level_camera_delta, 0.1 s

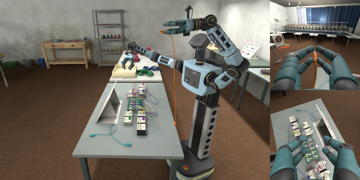R -85 462 1472, -23 83 -51, -91 0 41, 40, tips 19 -28 131, 19 28 131, -19 28 131, -19 -28 131. L 157 74 878, -98 8 -16, -16 -1 99, 3, tips 19 10 131, 19 -10 131, -19 -11 132, -19 11 132. Base. Camera 888, -1 43 90, 100 2 0

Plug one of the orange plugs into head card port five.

R498501501500500500501i500500500m500500500r500500500 L498500501500500500500t500500500i500500500m500536475r500464475 B495510518
